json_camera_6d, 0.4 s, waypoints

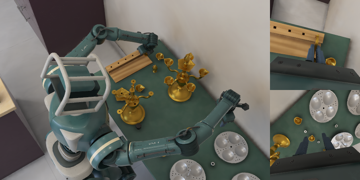R 413 144 1568, 0 52 85, 22 83 -51, 46. L 52 -231 1969, -20 18 96, 83 -48 27, 7. Base. Camera 2403, 0 -52 -86
{"right": {"position": [0.413, 0.144, 1.568], "rotation": [0.976, -0.185, 0.113, 0.217, 0.831, -0.512], "gripper": 0.046}, "left": {"position": [0.052, -0.231, 1.969], "rotation": [-0.516, -0.855, 0.056, 0.832, -0.485, 0.268], "gripper": 0.007}, "base": [0.000, 0.000, 0.000]}

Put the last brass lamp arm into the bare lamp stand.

{"right": {"position": [0.413, 0.144, 1.567], "rotation": [0.976, -0.186, 0.113, 0.217, 0.831, -0.512], "gripper": 0.046}, "left": {"position": [0.061, -0.205, 1.839], "rotation": [-0.515, -0.855, 0.056, 0.832, -0.484, 0.272], "gripper": 0.000}, "base": [0.000, 0.000, 0.000]}
